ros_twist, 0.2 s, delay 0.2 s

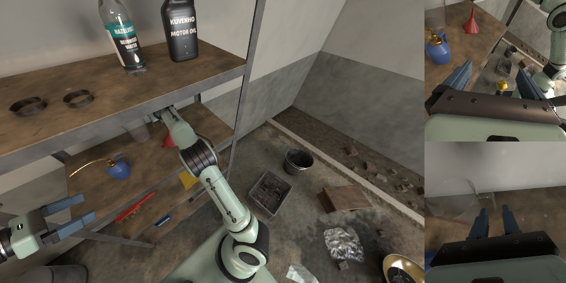R 685 -161 1096, 76 9 -64, 12 -99 0, 31. L 334 182 1172, 18 -87 -45, -92 -31 23, 94. Camera 16 -47 1612, 50 -39 -77, -61 -79 0

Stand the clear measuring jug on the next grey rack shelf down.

right_twist: {linear: {x: 0.083, y: 0.018, z: -0.070}, angular: {x: 0.01, y: -0.03, z: 0.00}}
right_gripper: {position: 0.031}
left_twist: {linear: {x: 0.000, y: 0.000, z: 0.000}, angular: {x: 0.00, y: 0.00, z: 0.00}}
left_gripper: {position: 0.094}
